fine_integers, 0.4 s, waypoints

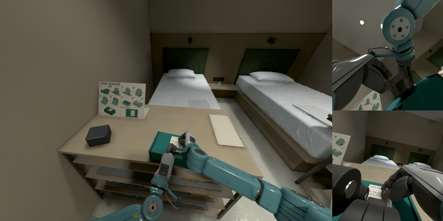R 592 -42 93, 49 41 -77, 86 -41 32, 0, tips 15 40 123, 22 49 125, 4 45 122. L 487 -3 133, 90 -21 -37, -36 9 -93, 15, tips 15 -31 124, 21 -62 125, 5 -62 126. Base. Head 4 34. Camera 152 7 591, 83 6 -56, 7 -100 0
59159,-4249,9255,-23703,-16811,-10376,0,1471,3959,12337,2172,4934,12518,426,4533,12168,48741,-300,13319,-13337,16843,-11361,1524,1521,-3147,12415,2051,-6155,12493,458,-6186,12550,0,0,0,749,5923

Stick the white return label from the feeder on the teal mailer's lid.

59208,-4478,8348,-23773,-16775,-10232,0,1467,4288,12216,2139,4741,12446,356,5016,12537,49731,840,13734,-15245,18386,-11418,268,1532,-3812,12420,2133,-5540,12499,460,-5415,12477,-19,7,2,736,5930
